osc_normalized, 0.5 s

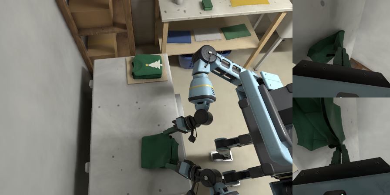R 583 -84 954, 80 7 -60, 60 3 80, 5. L 595 81 955, 72 -38 -58, 54 -22 81, 2. Base. Camera 691 236 1940, -2 -48 -88, -100 9 -3

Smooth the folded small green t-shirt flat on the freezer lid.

[-0.008, 0.002, 0.028, 0.000, 0.000, 0.000, 0.87, -0.014, 0.006, 0.028, 0.000, 0.000, 0.000, 0.99, 0.000, 0.000, 0.000]
